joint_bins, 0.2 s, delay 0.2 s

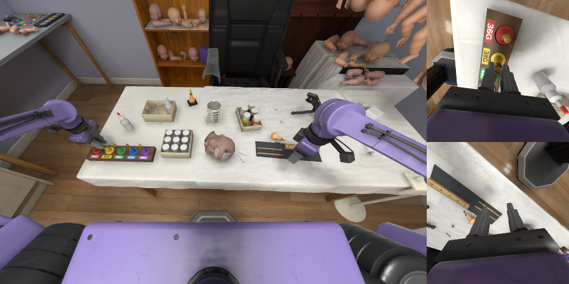R joints 113 87 71 137 -49 -113 41, 353 -303 182, 0 -1 -100, -71 70 -1, 40. L joints 147 67 5 92 -49 -72 -65, 458 517 89, 0 0 -100, 100 2 0, 18. Torso joints 700. Base. Head 0 58. Camera 118 -1 651, 53 0 -85, 0 -100 0

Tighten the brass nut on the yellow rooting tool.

128 128 128 128 128 128 128 108 126 111 115 127 146 143 199 49 128 128 128 128 128 128
